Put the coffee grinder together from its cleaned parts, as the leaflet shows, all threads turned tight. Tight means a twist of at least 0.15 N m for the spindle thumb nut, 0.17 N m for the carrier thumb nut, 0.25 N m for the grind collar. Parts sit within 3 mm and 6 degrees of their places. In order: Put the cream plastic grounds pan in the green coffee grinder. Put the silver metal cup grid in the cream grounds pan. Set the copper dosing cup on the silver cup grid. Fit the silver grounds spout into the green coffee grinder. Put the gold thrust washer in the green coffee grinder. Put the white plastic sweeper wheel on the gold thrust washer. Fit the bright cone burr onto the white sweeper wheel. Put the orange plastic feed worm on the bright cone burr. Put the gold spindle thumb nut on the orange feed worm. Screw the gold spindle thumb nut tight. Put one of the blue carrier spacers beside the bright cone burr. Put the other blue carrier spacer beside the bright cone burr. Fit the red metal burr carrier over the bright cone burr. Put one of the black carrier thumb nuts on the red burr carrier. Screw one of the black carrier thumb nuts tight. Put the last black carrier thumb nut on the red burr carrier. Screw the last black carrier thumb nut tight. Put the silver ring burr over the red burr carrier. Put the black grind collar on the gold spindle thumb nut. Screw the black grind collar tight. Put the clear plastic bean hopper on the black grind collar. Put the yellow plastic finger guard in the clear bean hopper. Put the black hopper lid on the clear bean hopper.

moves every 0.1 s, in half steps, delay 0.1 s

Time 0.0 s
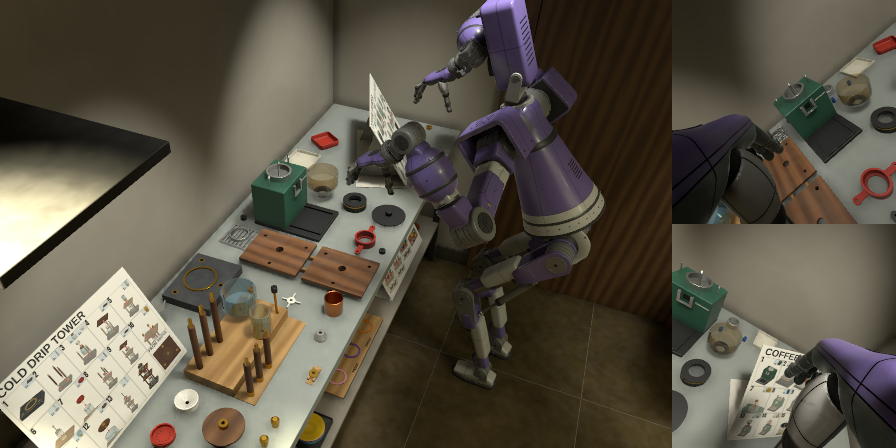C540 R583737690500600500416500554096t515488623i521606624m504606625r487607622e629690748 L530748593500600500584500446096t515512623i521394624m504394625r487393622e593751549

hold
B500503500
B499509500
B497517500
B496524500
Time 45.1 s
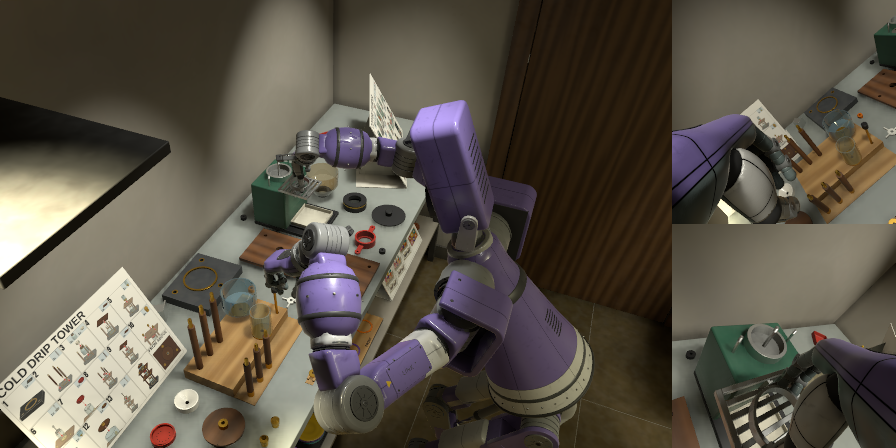C540 R479775635500600500482500598059t515509624i524583625m506584625r490543556e561735609 L479732474500600500585500448015t515468624i524438626m506438625r490460566e510724398

R548560572500498500500
R534578551500498500500
R521594534500498500500
R507598515
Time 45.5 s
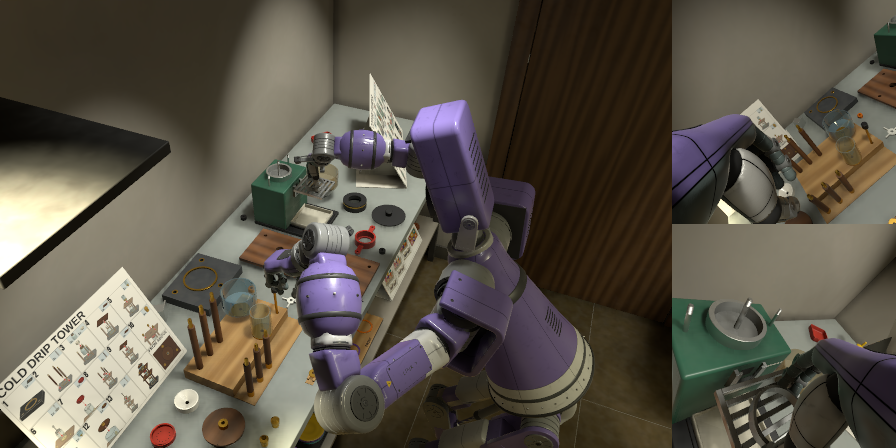C540 R488790649500600500480500598059t515509624i524583625m506584625r490543556e568742612 L479732474500600500585500448015t515468624i524438626m506438625r490460566e510724398

R500598506500498500500e493536493
R488584503e481528486
R481568508
R479552508
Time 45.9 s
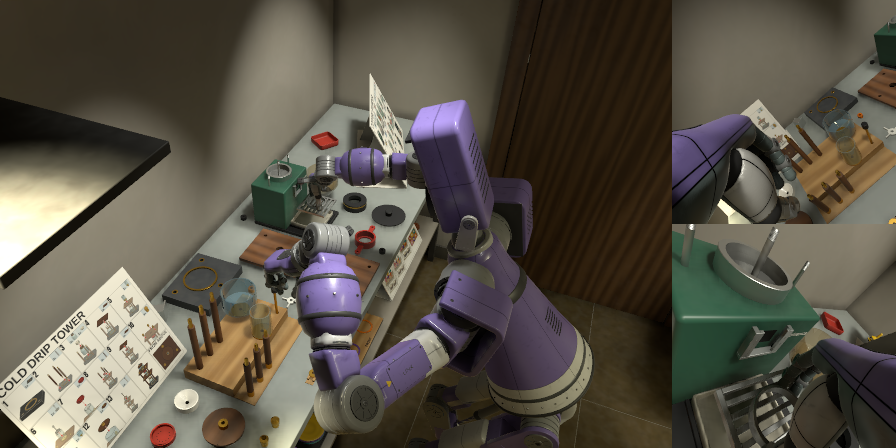C540 R486812651500600499479501598059t515509624i524583625m506584625r490543556e564750609 L479732473500600500585500448015t515468624i524438626m506438625r490460566e510724398

R481536508
R488520503
hold
hold
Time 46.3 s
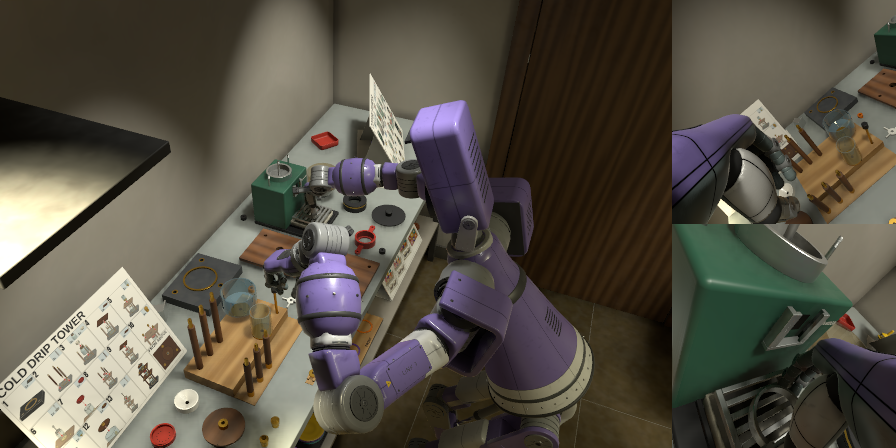C540 R484817652500600500479500598059t515509624i524583625m506584625r490543556e560752606 L479732473500600500585500448015t515468624i524438626m506438625r490460566e510724398

hold
R502506500
R502512500
R500516500
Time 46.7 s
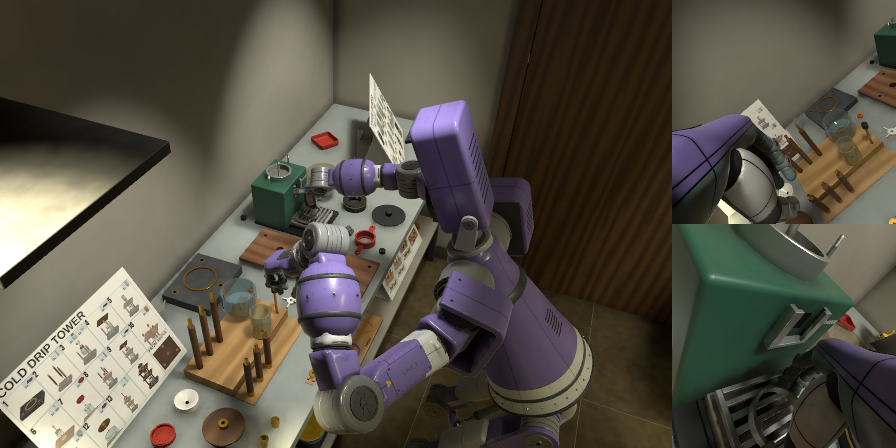C540 R484818652500600500479500598059t515509624i524583625m506584625r490543556e560753606 L479732473500600500585500448015t515468624i524438626m506438625r490460566e510724398

R500516500
R500516500
R500516500
hold
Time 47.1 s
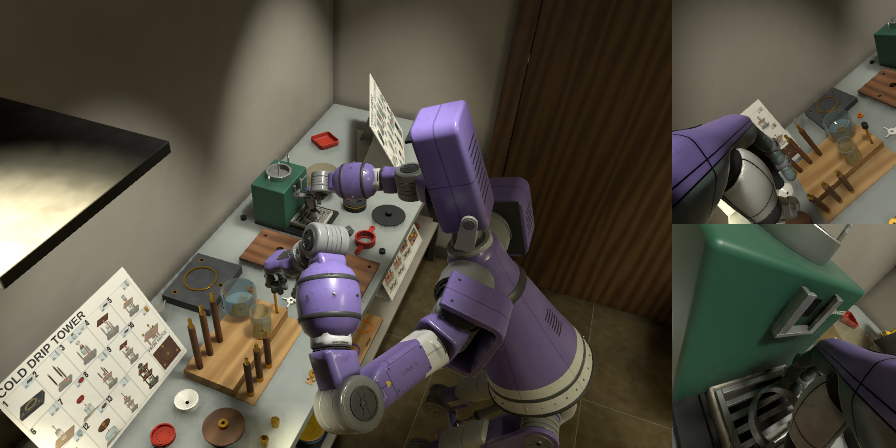C540 R484822652500600500479500598059t515509624i524583625m506584625r490543556e559755605 L479732473500600500585500448015t515468624i524438626m506438625r490460566e510724398

R500502500
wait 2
Rt501512499i499494500m500494499
Rt500504500i500498500m500498500
Rt500499500i500501500m500501500
Rt500499500i500501500
Rt500498500i500502500m500502500
Rt500498500i500502500m500503500
Rt500495500i500505500m500505500r500499502
Rt500497500m500505500r500499505
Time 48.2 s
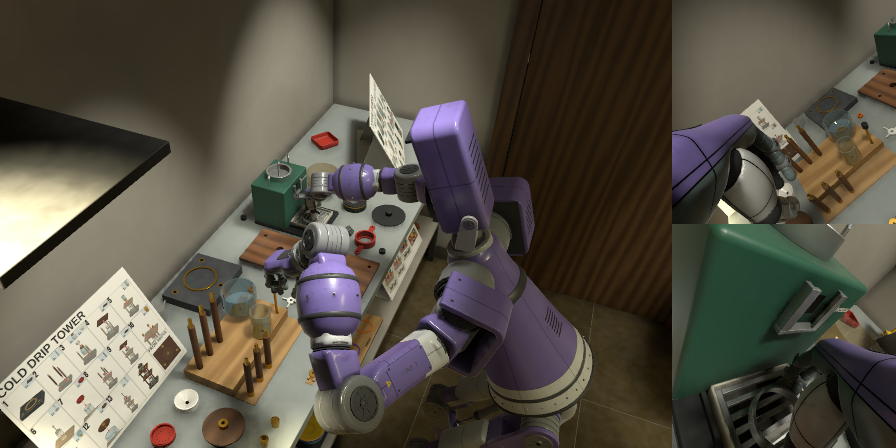C540 R484822652500600500479500598065t515506624i524586625m506587625r490543556e559755604 L479732473500600500585500448015t515468624i524438626m506438625r490460566e510724398

Rm500503500r500499505
Rr500499505
R500498500r500499505
R500480500r500499505
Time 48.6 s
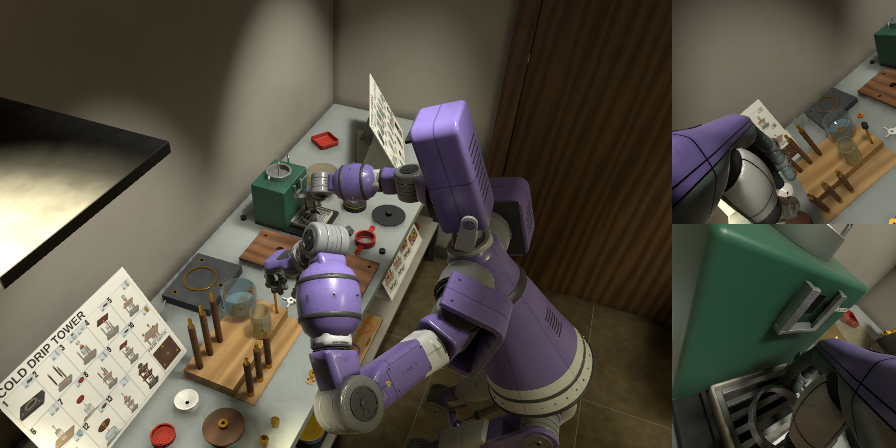C540 R484822652500600500479500598071t515503624i524589625m506590625r490541562e559755605 L479732473500600500585500448015t515468624i524438626m506438625r490460566e510724398

R504458498
R514444495
R521444490
R521452490
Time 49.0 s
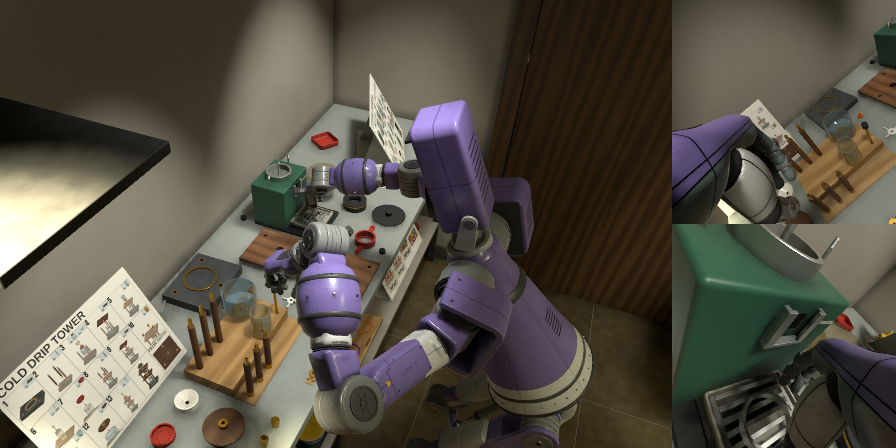C540 R486813651500600500479500598072t515503624i524590625m506590625r490540566e565750609 L479732473500600500585500448015t515468624i524438626m506438625r490460566e510724398

R517462493e526476518
R510482495
hold
hold
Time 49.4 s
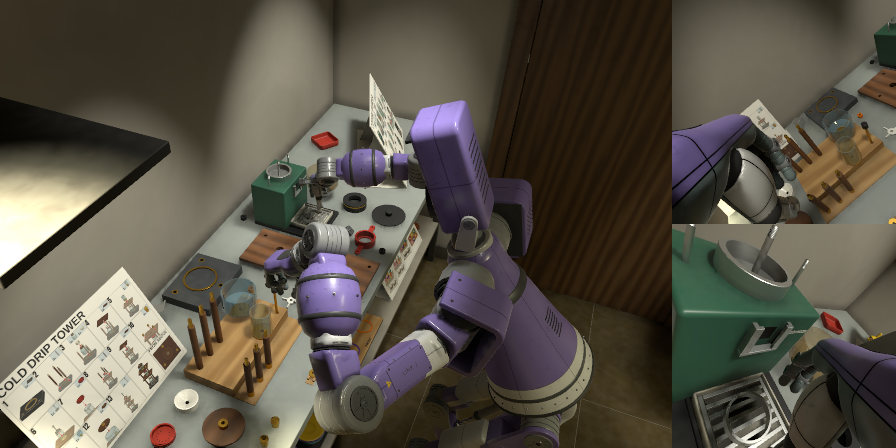C540 R489807649500600500479500598072t515503624i524590625m506590625r490540566e568747612 L479732473500600500585500448015t515468624i524438626m506438625r490460566e510724398

R500500500
R502498496500498500500t500501500
R504496476500494500500m500499500
R508494449500490500500
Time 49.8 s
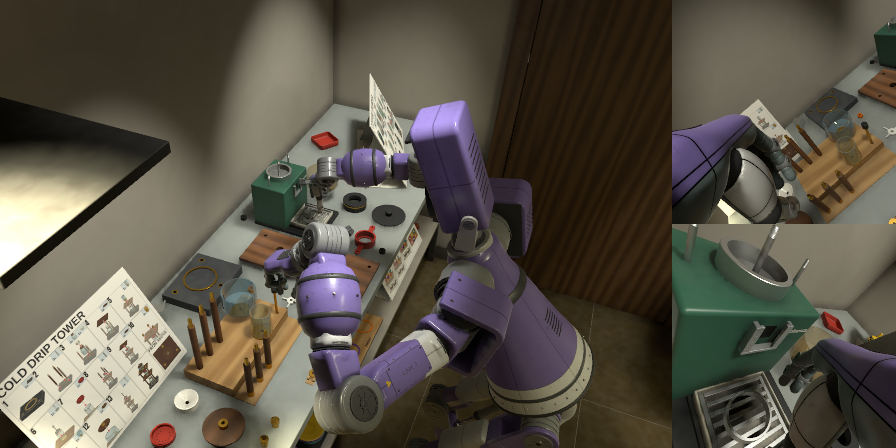C540 R489806646500600500476500597071t515504624i524590625m506590625r490540566e570747612 L479732474500600500585500448015t515468624i524438626m506438625r490460566e510724398

R512490423500486500500
R514488406500482500500
R516486398500480498500
R515486396498478498500e515490507
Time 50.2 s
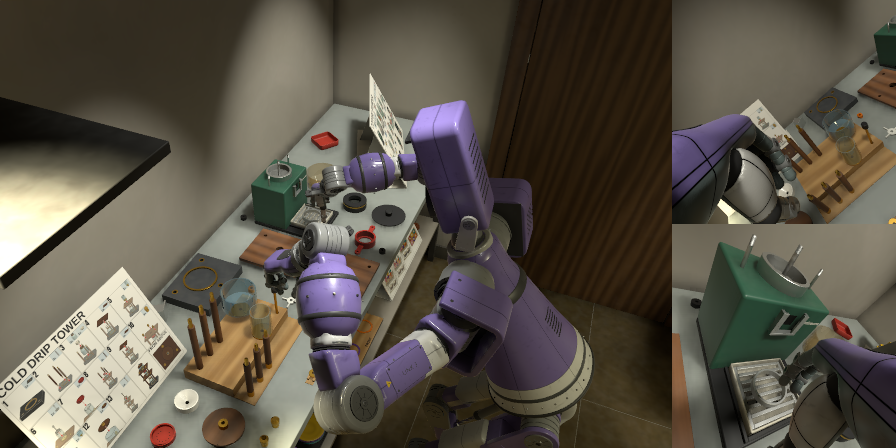C540 R492803625500600501463499593070t515504624i524590625m506589625r490540566e576747615 L479732473500600500585500448015t515468624i524438626m506438625r490460566e510724398

R513486397498478500500e510488505
R515486396498480500500
R517486394498480498500
R515486394500478498500
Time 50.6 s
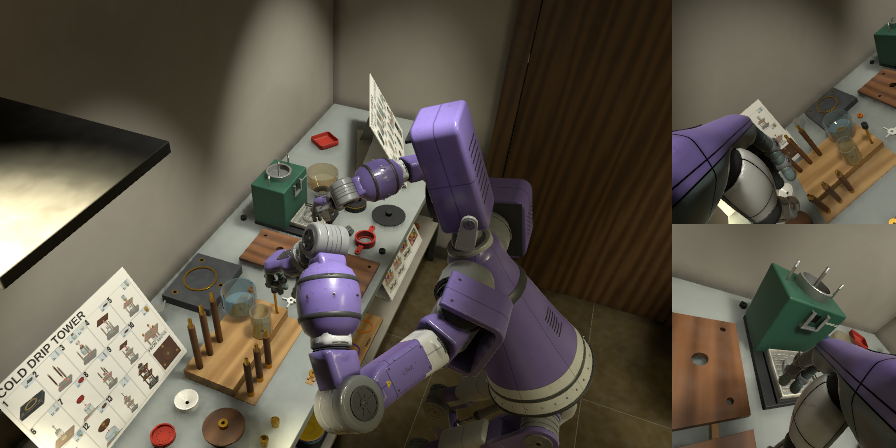C540 R495800606500600500451500587070t515504624i524590625m506589625r490540566e577746615 L479732473500600500585500448015t515468624i524438626m506438625r490460566e510724398

R515484392500478498500
R515486396498480498500e473498490
R515486394498480498500e465496487
R515486394500480500500e458502481
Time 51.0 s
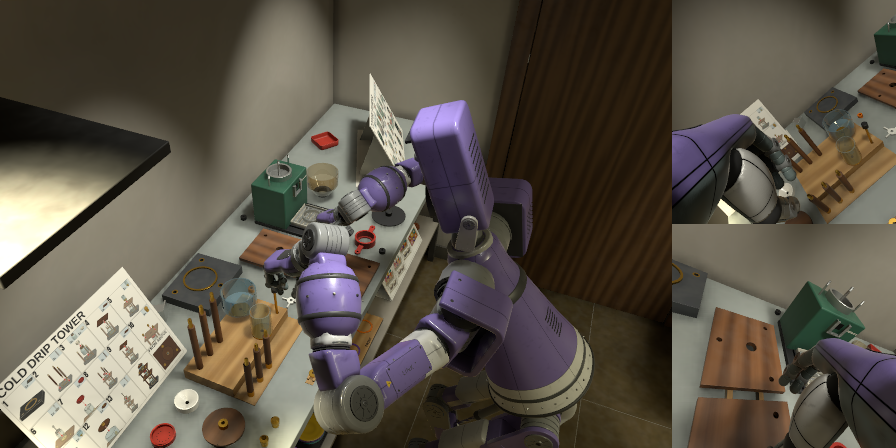C540 R499797582500600500437500578070t515504624i524590625m506589625r490540566e571746613 L479732473500600500585500448015t515468624i524438626m506438625r490460566e510724398

R515486394500478500500e454502478
R515488396498478498500
R515496396498480498500
R514510405500482498500
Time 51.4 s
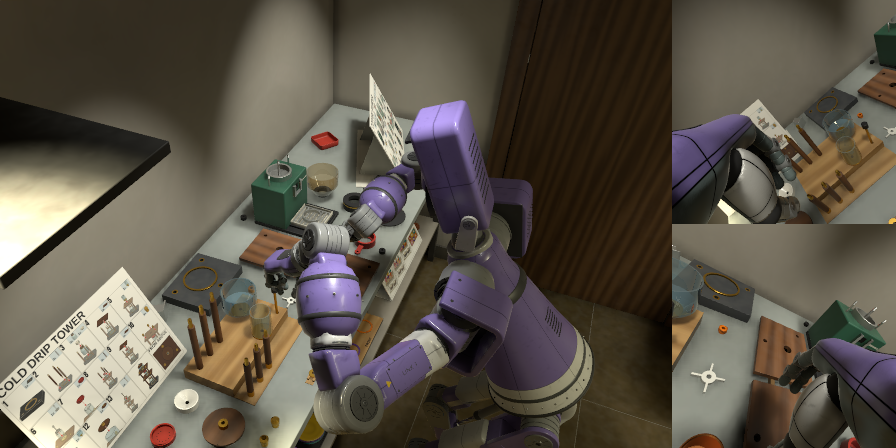C540 R502795560500600500426500567070t515504624i524590625m506589625r490540566e561748607 L479732473500600500585500448015t515468624i524438626m506438625r490460566e510724398

R509544435500486500500e465526469
R503572468e489534483
R503570490
R502550500
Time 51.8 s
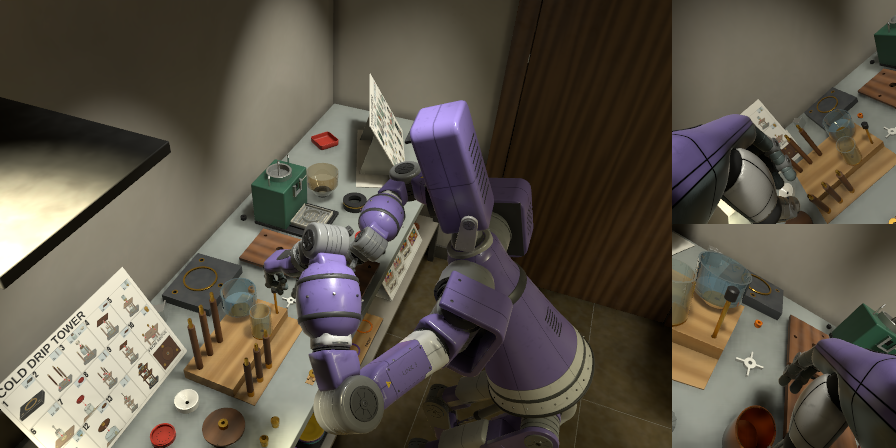C540 R504807550500600500422500563070t515504624i524590625m506589625r490540566e556754603 L479732474500600500585500448015t515468624i524438626m506438625r490460566e510724398

R500526500500498500500
R500508500
hold
hold
R496514500
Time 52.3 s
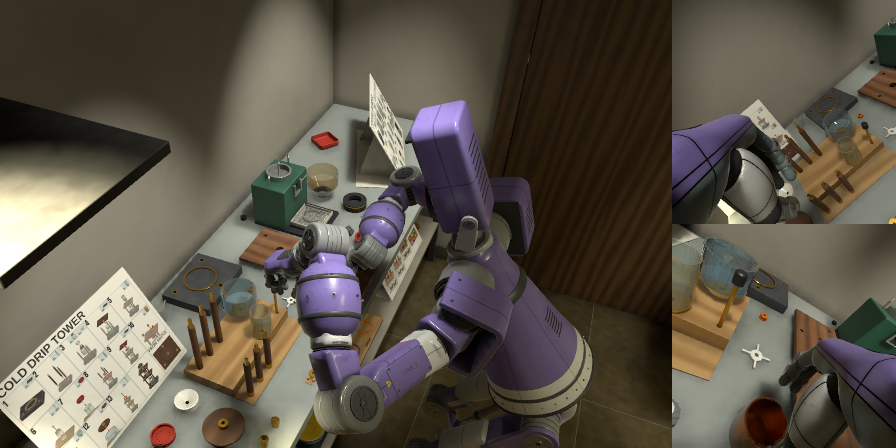C540 R504810550500600500422500562070t515504624i524590625m506589625r490540566e557756602 L479732473500600500585500448015t515468624i524438626m506438625r490460566e510724398

R494528499
R496536498
R500534500t500503500i500497500m500497500
R502532500t500505500i500495500m500495500
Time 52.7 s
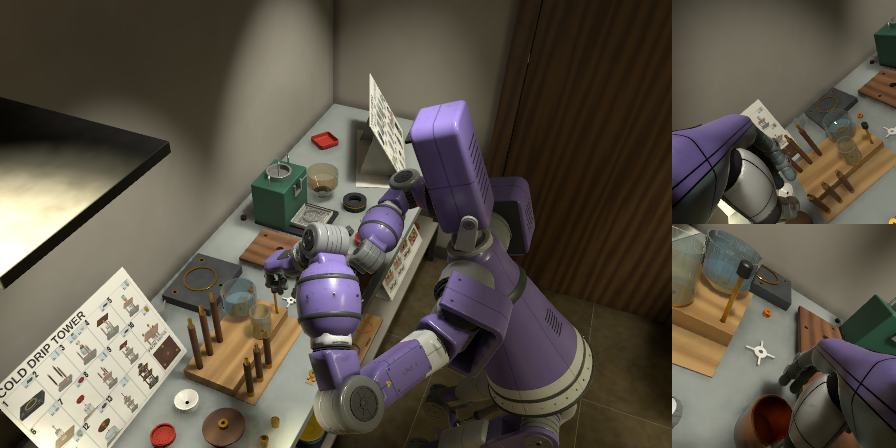C540 R503816550500600500422500562070t515504624i524590625m506589625r490540566e557760601 L479732473500600500585500448015t515468624i524438626m506438625r490460566e510724398

R502526500t500505500m500495500
R498514500t500505500i500495500m500495500e498500498
Rt500504500i500495500m500495500
Rt500504500i500495500m500495500
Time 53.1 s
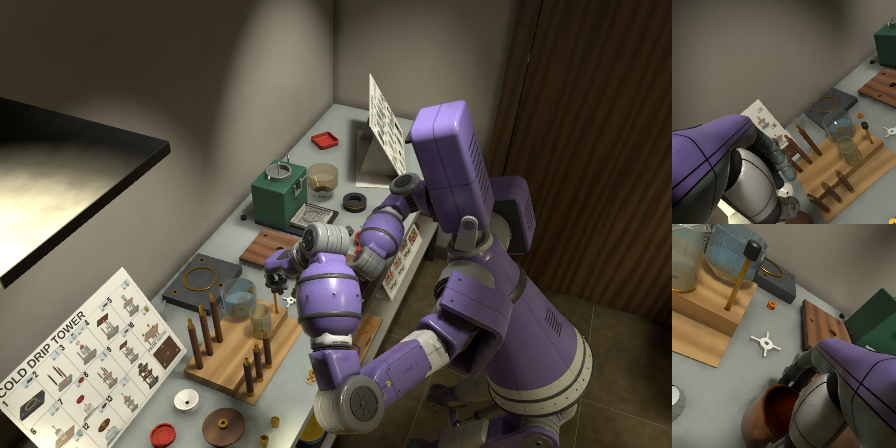C540 R503821550500600500421500562059t515510624i524584625m506583625r490540566e557761601 L479732473500600500585500448015t515468624i524438626m506438625r490460566e510724398

Rt500504500i500495500m500495500
Rt500504500i500495500m500495500
R500500500t500499500i500495500m500495500
Rt500503500i499499500m500499500
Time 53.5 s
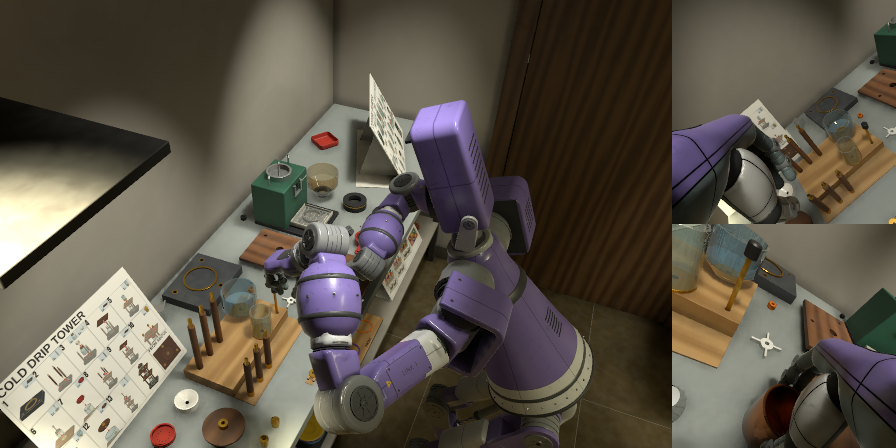C540 R503821550500600500422500562052t515511624i524577626m506577626r490540566e557761601 L479732473500600500585500448015t515468624i524438626m506438625r490460566e510724398

Rt500510499i499498499m500498499r500500498
Rt501517498i499496499m500496498r500500497
Ri500494499m500494498
R500496500t501515498i499491499m500492498r500500497
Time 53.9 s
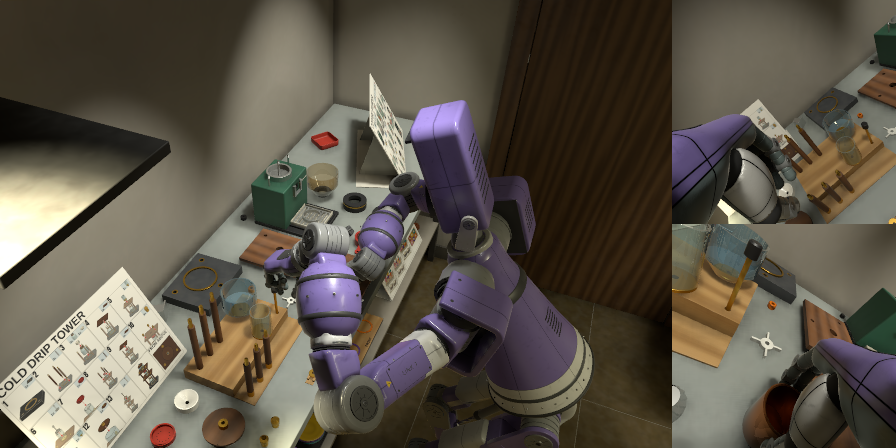C540 R503821550500600500422500562049t515514624i524579625m506578625r490541563e557761601 L479732473500600500585500448015t515468624i524438626m506438625r490460566e510724398

R500480500r500500497
R500458500i499491499
R500434500r500500497
R498414504500502500500e493456511
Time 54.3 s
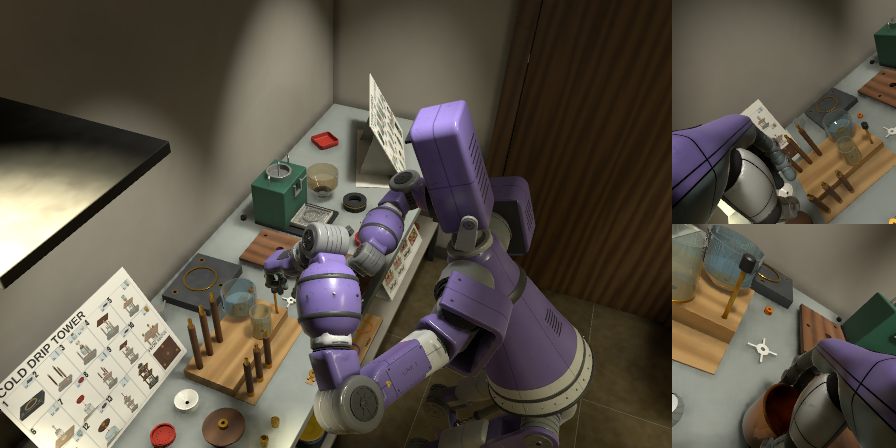C540 R503810550500600500422500562049t515514624i524578625m506578625r490541560e557758602 L479732473500600500585500448015t515468624i524438626m506438625r490460566e510724398

R496410524500506500500e501448518
R492422547500510498500r500501497e516452525
R488452575500516498500e535468531
R484482596500522500500e545480532
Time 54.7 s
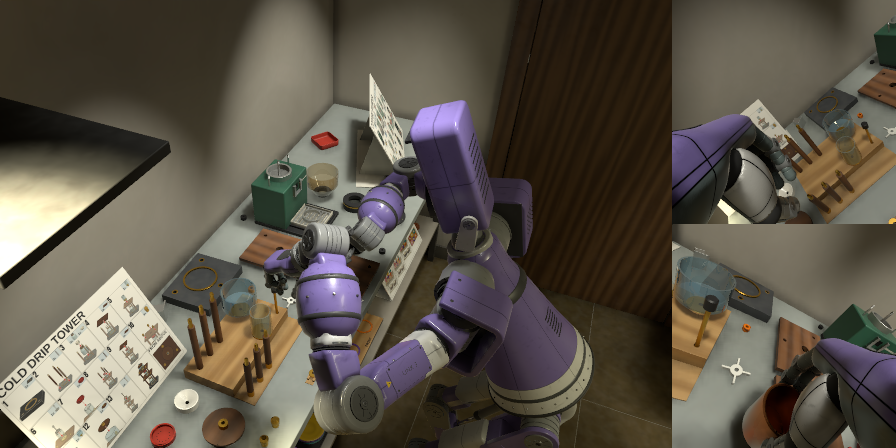C540 R501797562500600500428500569049t515514624i524578625m506578625r490542557e560748607 L479732473500600500585500448015t515468624i524438626m506438625r490460566e510724398

R483498604500524500500t500515498r500501499
R481500608500524500500
R483502604500524500500
R485504606502524500500
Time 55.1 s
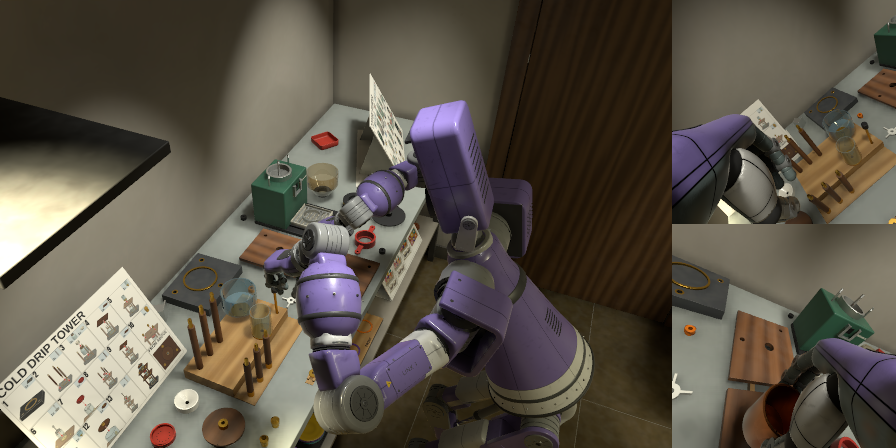C540 R497797583501600499440501580049t515514624i524578625m506578625r490542556e570746613 L479732473500600500585500448015t515468624i524438626m506438625r490460566e510724398

R483502606502524502500e525490512
R483502604500524502500e519490508
R483502604500524500500e510492505
R483504608502524500500
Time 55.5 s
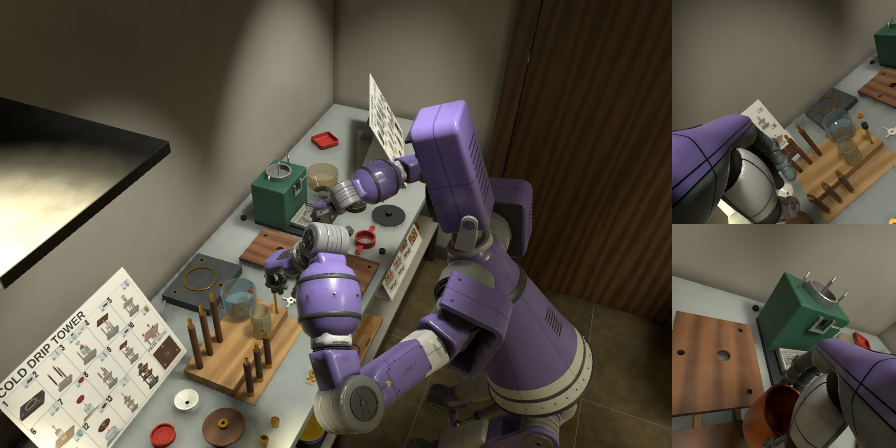C540 R494797606501600499456501590049t515514624i524578625m506578625r490542556e574745615 L479732473500600500585500448015t515468624i524438626m506438625r490460566e510724398

R483502608502524502500
R483500604502524502500
R483502606502524500500
R483502604502524500500e477494490
